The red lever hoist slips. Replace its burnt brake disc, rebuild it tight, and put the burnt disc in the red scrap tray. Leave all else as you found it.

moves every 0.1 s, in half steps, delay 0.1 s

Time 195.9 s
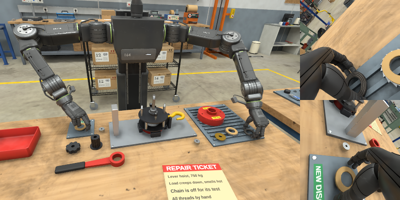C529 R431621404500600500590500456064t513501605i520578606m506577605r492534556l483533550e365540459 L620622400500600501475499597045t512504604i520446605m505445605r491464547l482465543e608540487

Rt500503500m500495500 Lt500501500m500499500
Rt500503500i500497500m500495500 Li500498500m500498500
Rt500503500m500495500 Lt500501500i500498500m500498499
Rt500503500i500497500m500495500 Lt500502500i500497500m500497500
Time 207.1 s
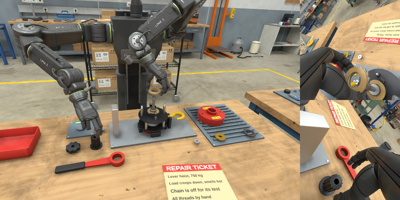C529 R453605380500600500570500429064t513501604i520577605m506578606r492534555l482533550e380535437 L511578408500600501409500541049t513499605i519437605m505438605r492465547l482465543e543494453

hold
hold
hold
hold
R503498503 L503498503t500481500i500510498m499509498r500499499
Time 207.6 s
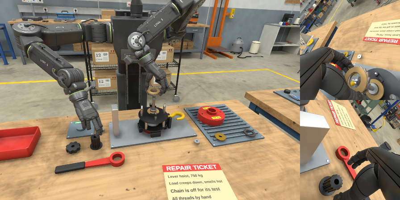C529 R453605380500600500570500429064t513501604i520577605m506578606r492534555l482533550e380535437 L511578408500600500409500540049t513499605i519437605m505438605r492465547l482465543e543494453

R506498503 L506498503
hold
hold
hold
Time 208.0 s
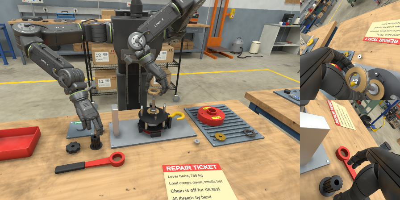C529 R454605380500600500570500429064t513501604i520577605m506578606r492534555l482533550e380535437 L512578408500600500409500540049t512500605i519437605m505438605r492464547l482465543e544494453

hold
R501520504t499506500i500495500m500495500 L503520506
R501540504t499510500m500490500 L504542507499500501500e511534479
R501560504t500505500i500495500m500495500 L504564507e516554470
R500564503t500504500i500495500m500495500 L504574504e513562467
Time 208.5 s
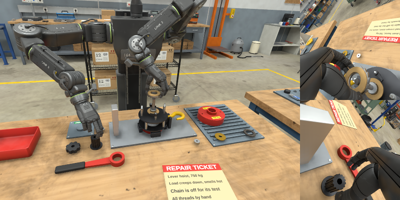C529 R454610380500600500570500429051t513508605i520572605m506570606r492534555l482533550e381537436 L512583408500600500409500540049t512500605i519437605m505438605r492464547l482465543e545498450

R501562504t500499500i500499500m500499500 L503572503499500501500e506560471
R500554503t500506500i500498500m500496499l500500499 L501564504e503552476
R501542504t500501500i500498500m500498500 L501542504
R500528503t500505500i500497500m500497499
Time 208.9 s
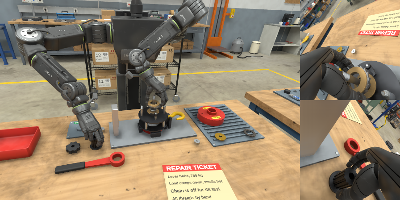C529 R454620380500600500570500429045t513511605i520570605m506568605r492534555l482533550e383541434 L512594408499600499409500541049t512500605i519437605m505438605r492464547l482465543e545506446

R501516504t501512499i499492500m499494499r500500498l500500498
R503506503500500500500t500501500i500499500m500501500r500500501l500500501
Rt500497500r500500501
hold
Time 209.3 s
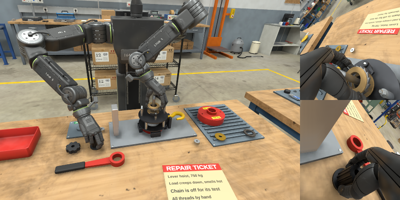C529 R454622380500600500570500429041t513513605i520567605m506567605r492534555l482533550e383542434 L512595408499600499409500540049t512500605i519437605m505438605r492464547l482465543e545507446

Rm500501500
hold
L501504501
L501512501
L501520501
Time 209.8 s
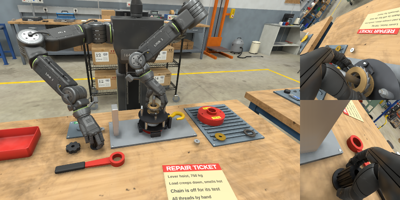C529 R454622380500600500570500429044t513511605i520567605m505568605r492534555l482533550e383542434 L512596408499600499409500540049t512500605i519437605m505438605r492464547l482465543e545508446

L500524503e502526490
Rr499500501 L500520503
L501512504499500501500
hold
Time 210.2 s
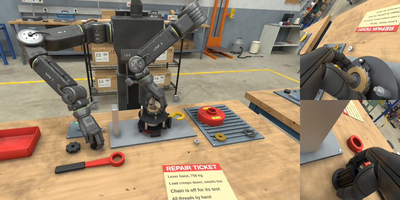C529 R454622380500600500570500429044t513511605i520567605m505568605r491534556l482533550e383542434 L512600408499600499409500540049t512500605i519437605m505438605r492464547l482465543e545511444

hold
hold
Rt500505500i500495500m500495500r501500500 Lt500490501i500505500m500504499
Lt501500500i500501500m500501500
Rt500505500i500495500m500495500 Lt500501500i500499500m500499500
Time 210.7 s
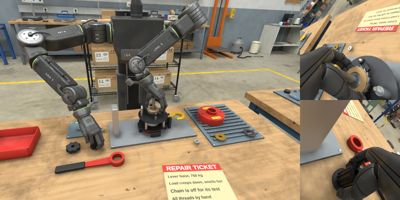C529 R454622380500600500570500429037t513514605i520564605m505564605r492534556l482533551e383542434 L512600408499600499409499540051t512501605i519437606m505438605r492464547l482465543e546511444

Rt500504500i500495500m500495500 Lt500501500i500498500m500498500
Rt500504500i500495500m500495500 L501500501t500501501i500498500m500498500
Rt500504500i500494500m500495500 Lt500502500i500497500m500497500
Rt500501500i500499500m500499500 Lt500506499i500488500m500488500r500500502l500500502
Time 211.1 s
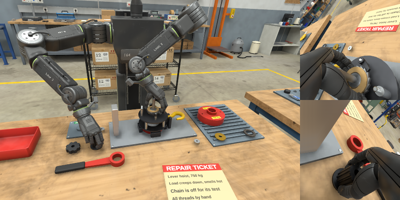C529 R454622380500600500570500429030t513517605i520560606m505560605r492534556l482533551e383542434 L512600408499600499409499540056t512503605i519435606m505436606r492464547l482465543e546511444

Rt500508499i499496499m500497499r500500499l501500499 Lt500507498i500482500m500481500r500501503l500501503
Rt501516496i499492498m500493497r500500497l501500498 Lt500508498r500502506l500502505
Rt501519495i499491497m500492497 Lr500500504
R500482503t501516496i499491498l501500498 L503490503500502500500t500501499i501498499r500500502l500500502
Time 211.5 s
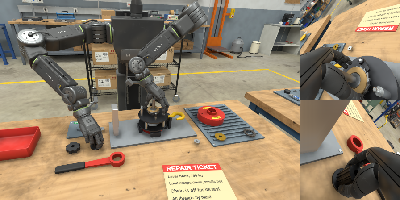C529 R454622380500600500570500429028t513519605i520559606m506559605r492534554l482533549e383542434 L512600408499600499409499540081t512511603i519417606m505418606r492466551l482467547e546511444

R501452501r500500498l501500498 L503474503500508500500r500500502l501500501
R503416503t501516496i499491498m499492498r500500498 L501458504l501500501
R507390505500496500500t502518495i499490497m499491497r500500498l500500498 L501448504500508500500e502458517
R515374511500488500500t502520494i498489497m499490497r500500498l500500498 L510440508500506500500t500499501r500500502l500500502e497440527
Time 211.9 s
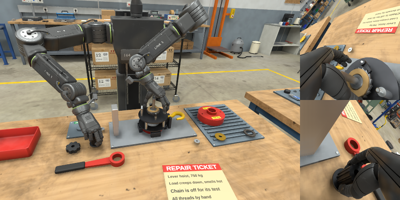C529 R454615380500600500570500429028t513519605i520559605m505559605r492534552l483533547e381538436 L512596408499600499410499543081t512511603i520416605m505416606r492466554l482467549e547507446

R528368515500478500500t502521493i498488497m500489496r500500498l500500498 L526434511500510500500t500498501e502424538
R540376523500466500500r500500498l500500498 L553446517500518500500t500497502l500500501e532430544
R552392528500456500500t502521494r500501498 L582474525501528499500t500496501e564450544
R558412531500452500500 L606504533501536499500t500496501e594476541
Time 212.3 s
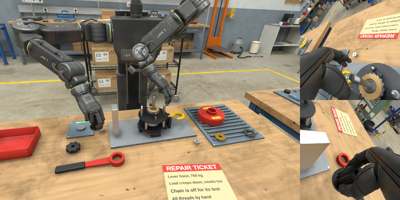C529 R458595382500600500579500438027t513519604i520559605m505559605r492534549l482533545e380531437 L517586410499600499413499550080t512509604i520416605m505416606r492466555l482467550e551496453

R561432531501450501500 L619520538501540499500e620500542
R559450530501450501500 L624526541500542500500e635516550
R559464530500450500500m500490497r499501499l500501499 L624528541500542500500e647530564
R558474531501450499500 L625530543500544500500e660556581
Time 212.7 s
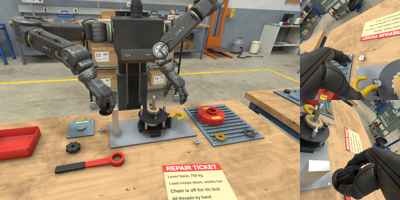C529 R468583387499600500594501466027t513519604i520558605m505558605r492535548l482533544e384528433 L539590416499600499429500571076t512505605i520416605m505416606r492466555l482467550e573496461

R559480533501450499500 L624530544501544499500e666580603
R559482533500450500500 L625530543500544497500e667600630
R559484533500450500500 L625530543499542499500e650612653
R558482531500450500500 L625532543499542499500e625618670
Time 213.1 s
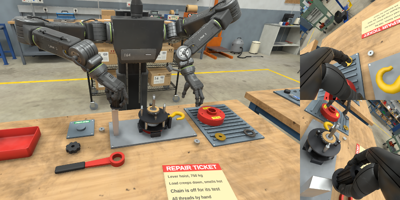C529 R477581392499600500600501490027t513519604i520558605m506559605r491535547l482534543e391528428 L557594422499600500447499585076t512505605i520416605m505416606r492466555l482467550e600511481

R555482531500450500500 L625530543499542499500e596618683
R555482531501450499500 L614528539499538499500e562606666
R555482531501450499500 L595522533499532499500e535586636
R555482531501450499500 L567514523499522499500
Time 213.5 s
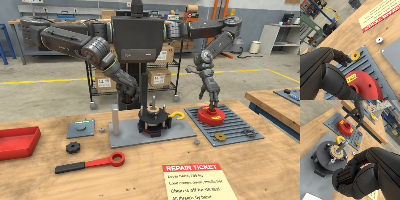C529 R486578397499600500598501519027t513519604i520558605m506559605r491535547l482534543e400528423 L576599428499600500468500595076t512505605i520416605m505416606r492466555l482467550e613528509

R554484529499452499500
R554484529499452499500 L514502506
R555484531500452500500
R558486531500450500500e580500475
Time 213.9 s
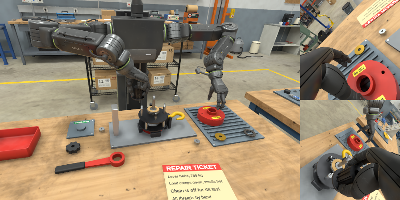C529 R496576401499600500589500546027t513519604i520558605m506559605r491535547l482534543e411529418 L583601430500600500475500597076t512505605i520416605m505416606r492466555l482467550e614532515

R562486535500450500500e587500477
R561490534500456500500e582500483
R554492532500462500500e573502488
R537496523500474500500e553504493
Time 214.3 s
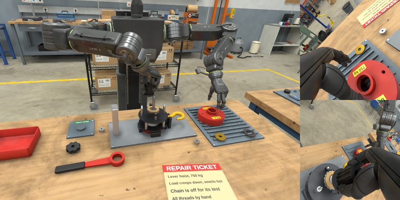C529 R506574406499600500573501568027t513519604i520558605m506559605r491535547l482534543e424529415 L583601430500600500475500597076t512505605i520416605m505416606r492466555l482467550e614532515

R521496514e530500497
hold
hold
R497498503
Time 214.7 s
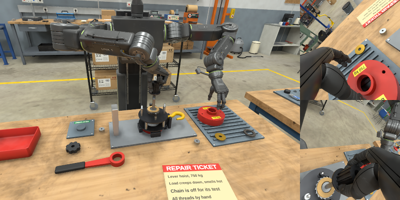C529 R510574408499600500567501575027t513519604i520558605m506559605r491535547l482534543e428529414 L583601430500600500475500597076t512505605i520416605m505416606r492466555l482467550e614532515

L499498501
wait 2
R496498501
R493498501 L496498501
hold
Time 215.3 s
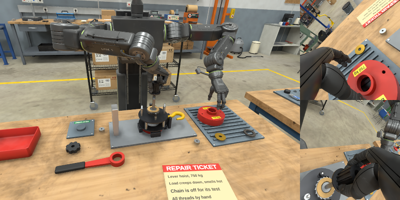C529 R510574408499600500567501574027t513519604i520558605m506559605r491535547l482534543e428529414 L583601430500600500475500597076t512505605i520416605m505416606r492466555l482467550e614532515

hold
hold
hold
R498504504500496497500 L497516503t500496500i500507501m500504500
R498512504499492496500 L497534503e501514486
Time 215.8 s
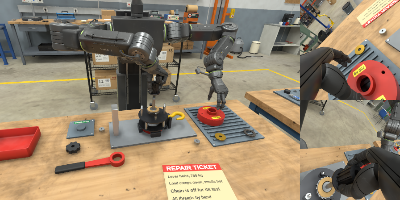C529 R510575408499600500567501575027t513519604i520558605m506559605r491535547l482534543e427530414 L583601430500600500475500597076t512505605i520416605m505416606r492466555l482467550e614532515

R498518504499490496500 L497548503t500496500i500506500m500504500e502520485
R499520501499492496500 L497548503t500496500i500503500m500505500e501524483
R499530501499494499500 L497540503t500496500e501518486
R497542503 L498528504t500498500m500501500e501514489
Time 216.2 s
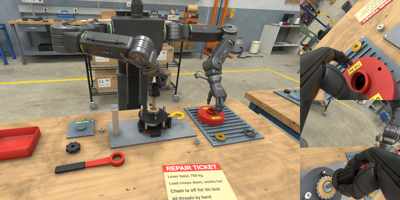C529 R510578409501600500563499578027t513519604i520558605m506559605r491535547l482534543e428532414 L583608430500600500475500597064t512499605i520424605m505422605r492466555l482467550e614535512

R497554503500496500500 L497516503t501491500i499505500m500504499r500500499l500500498e500508492
R497556503 L497506503t500499500i499500500m500501500r500501500l501500500e500504494
R497552503 Lt500491500i500504500m500506500r500500499l500500499e502500496
R496542501 Lt500503500i500498500m500499501r500500501l500500501
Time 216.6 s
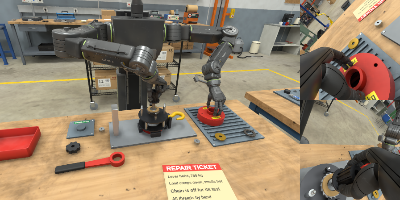C529 R510587409501600500561499579027t513519604i520558605m506558605r491535547l482534543e428537414 L583611430500600500475500597056t513494605i519426606m505425605r492466555l482467549e614536512

R497528503t503522494i499489497m499489496r500501499l500501500 Lm500499500
hold
hold
hold
